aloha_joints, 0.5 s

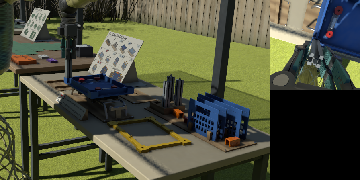R joints 104 16 69 126 -89 -68 103, 472 107 229, 0 1 -100, 6 -100 -1, 34. Torso joints 718. Base. Camera -112 -1554 562, 48 83 -27, 87 -49 5
[1.822, 0.277, 1.200, 2.194, -1.546, -1.181, 1.803, 0.30, 0.718, 0.000, 0.000, 0.000]

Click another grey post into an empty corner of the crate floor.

[1.864, 0.292, 1.247, 2.202, -1.478, -1.211, 1.784, 0.30, 0.719, 0.000, 0.000, 0.000]
